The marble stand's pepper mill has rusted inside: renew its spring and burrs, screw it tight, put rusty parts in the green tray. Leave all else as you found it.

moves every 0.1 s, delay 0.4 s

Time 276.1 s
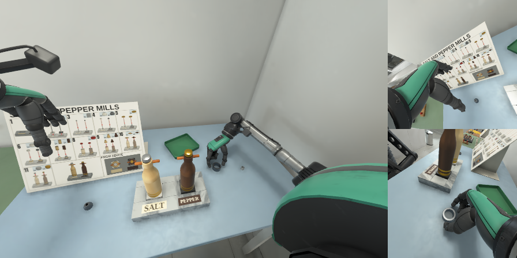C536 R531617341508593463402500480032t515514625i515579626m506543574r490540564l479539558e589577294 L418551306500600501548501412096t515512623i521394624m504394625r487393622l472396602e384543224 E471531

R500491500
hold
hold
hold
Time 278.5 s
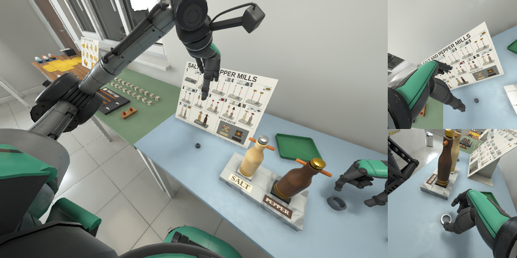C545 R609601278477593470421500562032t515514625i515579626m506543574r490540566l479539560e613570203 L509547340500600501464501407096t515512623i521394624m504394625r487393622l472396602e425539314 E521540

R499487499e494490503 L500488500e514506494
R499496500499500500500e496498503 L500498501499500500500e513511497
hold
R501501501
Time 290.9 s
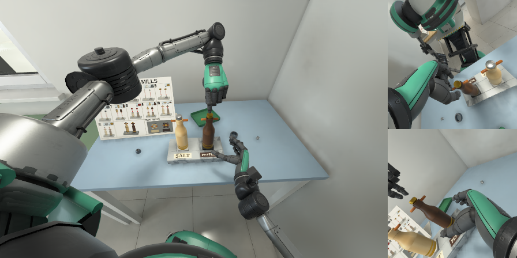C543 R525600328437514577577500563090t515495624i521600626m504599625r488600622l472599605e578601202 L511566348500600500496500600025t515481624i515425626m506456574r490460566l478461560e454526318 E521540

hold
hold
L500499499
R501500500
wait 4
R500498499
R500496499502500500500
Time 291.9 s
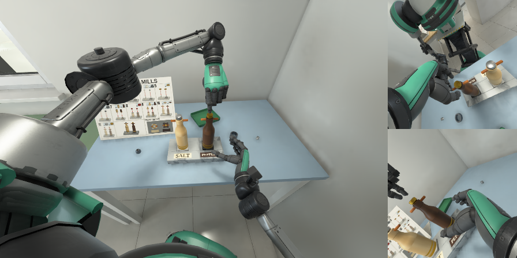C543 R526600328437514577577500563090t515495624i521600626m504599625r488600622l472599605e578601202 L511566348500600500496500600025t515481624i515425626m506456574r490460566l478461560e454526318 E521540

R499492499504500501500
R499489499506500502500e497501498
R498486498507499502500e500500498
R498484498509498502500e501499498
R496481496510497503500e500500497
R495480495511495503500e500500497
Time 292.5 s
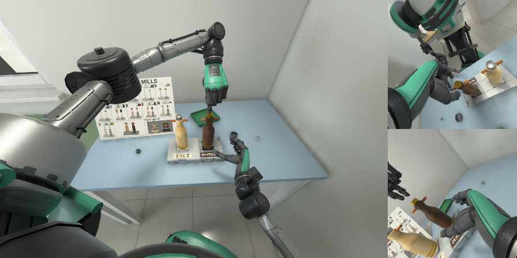C543 R526598328437511577577499563090t515495624i521600626m504599625r488600622l472599605e577601201 L511566348500600500496500600025t515481624i515425626m506456574r490460566l478461560e454526318 E521540

R492480493511494503500e500500496
R490480491511492503500e500499496
R487481489510491503500e500499496
R485483487509489502500e501500496
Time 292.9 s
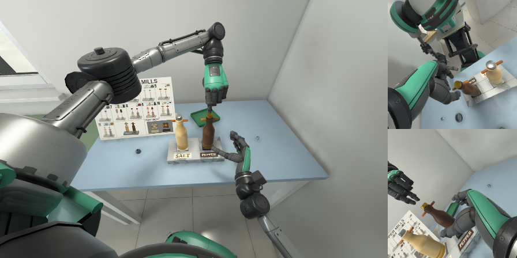C543 R525591327435501576576494565090t515495624i521600626m504599625r488600622l472599605e578601201 L511566348500600500496500600025t515481624i515425626m506456574r490460566l478461560e454526318 E521540

R483487486508488501500e501500496
R482492486505487499500e501499496
R481496486503487498500e501498496
R482501486500487497500e502498496
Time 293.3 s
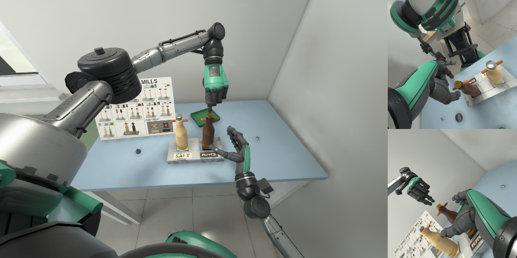C543 R520583323428487568569487571090t515495624i521600626m504599625r488600622l472599605e578601199 L511566348500600500496500600025t515481624i515425626m506456574r490460566l478461560e454526318 E521540

R483507487497487497500e502499496
R486511490495489496500e502499496
R489515493493492494500
R493518495491495494500
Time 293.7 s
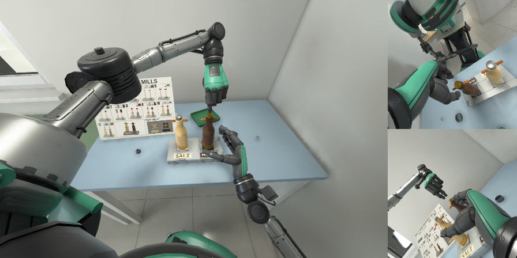C543 R513580317417483554556481581090t515495624i521600626m504599625r488600622l472599605e577600197 L511566348500600500496500600025t515481624i515425626m506456574r490460566l478461560e454526318 E521540

R498521497489497494500e502499495
R503522499488500494500e502499496
R508522502489504494500e502499496
R512520504490507494500e501499496
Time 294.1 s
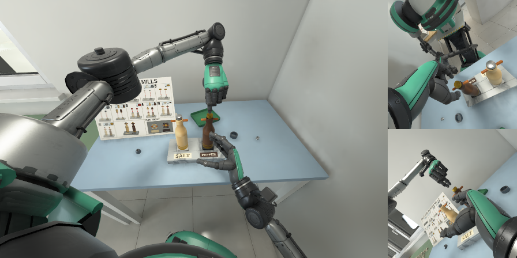C543 R507584312410492542543483589090t515495624i521600626m504599625r488600622l472599605e578600196 L511566348500600500496500600025t515481624i515425626m506456574r490460566l478461560e454526318 E521540

R516517506491509495500e501499496
R520513507492511496500e500499496
R522510507494513497500e500499496
R523507506496513498500e500499496
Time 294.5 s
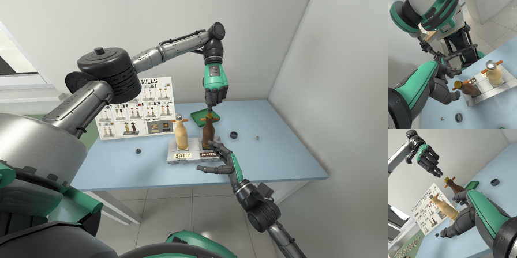C543 R507594312409506542541494591090t515495624i521600626m504599625r488600622l472599605e578600194 L511566348500600500496500600025t515481624i515425626m506456574r490460566l478461560e454526318 E521540

R522504506498513499500e500499496
R522501506499513500500e499500497
R521498505501512500500e499500497
R519496503502510500500e500500497
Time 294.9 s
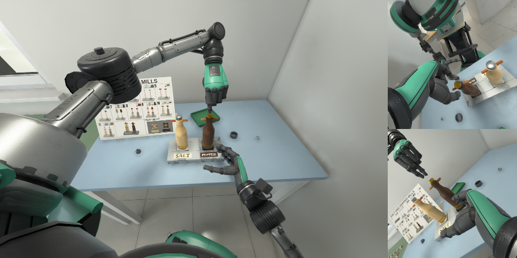C543 R516600315417516554554501584090t515495624i521600626m504599625r488600622l472599605e579599192 L511566348500600500496500600025t515481624i515425626m506456574r490460566l478461560e454526318 E521540

R517495503502509500500e500499498
R514496502502508501500e499500499
R511496501502506501500e499500499
R507497500502504501500e499500499
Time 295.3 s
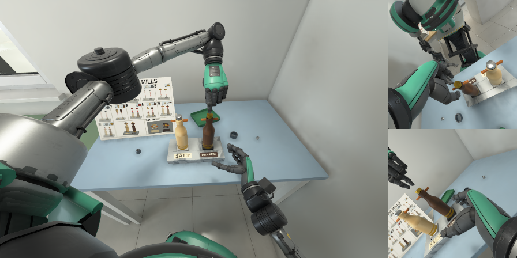C543 R525601318428517567568502573090t515495624i521600626m504599625r488600622l472599605e579599191 L511566348500600500496500600025t515481624i515425626m506456574r490460566l478461560e454526318 E521540

R504497501501503500500
hold
R500500500
hold
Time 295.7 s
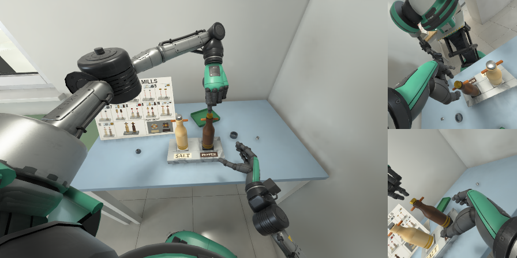C543 R532599319436515575576500565090t515495624i521600626m504599625r488600622l472599605e579599190 L511566348500600500496500600025t515481624i515425626m506456574r490460566l478461560e454526318 E521540

hold
hold
hold
hold
hold
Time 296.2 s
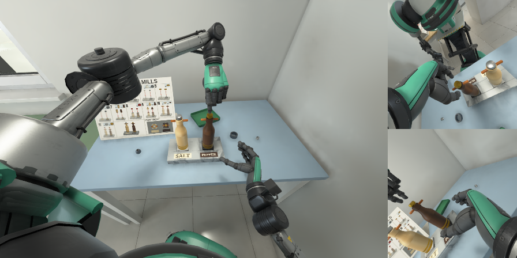C543 R533599319438514577578500563090t515495624i521600626m504599625r488600622l472599605e579599190 L511566348500600500496500600025t515481624i515425626m506456574r490460566l478461560e454526318 E521540

R495501507t500506500i500496500m500495500r500495500l500499501 L502504497t499498500i500503500
R490503515t500511500i500490500m500489500r500489500l500494503 L503509493501500499500t500492499i501509499m500500499r500500498l500500499
R486504521t500505500i500490500m500495500r500495500l500492504 L503513493t500497500i500503499m500500501r500500499
R485505522t500505500i500498499m500495500r500495500l500496502 L502513495t500501500m500500501r500501500l501500500
R484505522t500501500m500500499l500497501e487507524 L501514497t500503501r500500501
R484504523500500500500t500506500i500501500m500498500 L501513499i500499501
R484503523t500501500i500497500m500498500 L500509500
R484503523t500505500i500496500
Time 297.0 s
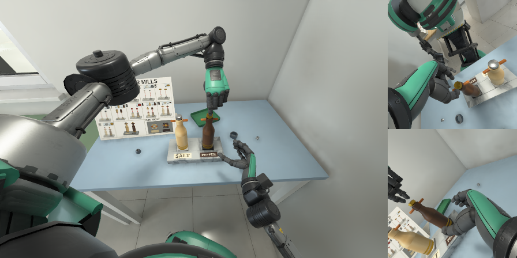C543 R529600324438514577578500563073t515503624i521590626m504591626r488591622l472594608e575601195 L512569346500600501496499600017t515476624i516431625m506457574r490460565l478461559e452527318 E521540

R483502522500500500500t500499500i500498500l500502499
R482501521e485501523
R484500520
R487500517
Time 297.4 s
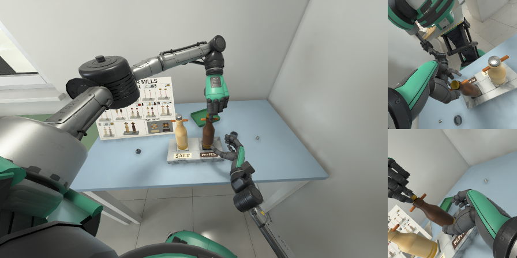C543 R523601334437514577578500563068t515507624i521590625m504589625r488589622l473589609e569604205 L513574345500600501496499600021t515479625i515428626m506457575r490460566l479461560e452530318 E521540

R492500510t500499500
hold
hold
hold
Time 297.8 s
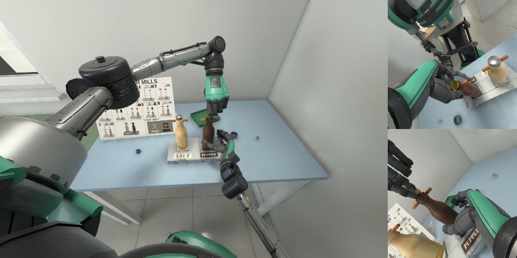C543 R516602343437513577577500563067t515506624i521588625m504588625r488589622l473587610e563604214 L512574345501600501496499600021t515479625i515428626m506457575r490460566l479461560e452530318 E521540

R500500500t500505500i500495500m500495500r499495500l499499499
Rl499499499
Rt500505500i500495500m500495500r500495500l499500499
Rt500504500i500495500m500495500r500495500l499502499
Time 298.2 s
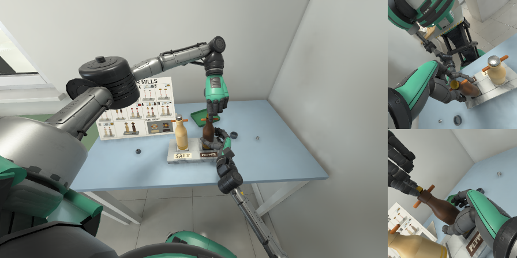C543 R514602345437514577577500563068t515505624i521588625m504588625r488589622l473587610e561604216 L512575345500600501496499600021t515479625i515428626m506457575r490460566l479461560e452530318 E521540

Rt500504500i500495500m500495500r500495500l499503498
Rt500504500i500495500m500495500r500495500l499505498
Rt500499500i500495500m500495500r500495500l499508498
Ri500495500m500495500r500495500
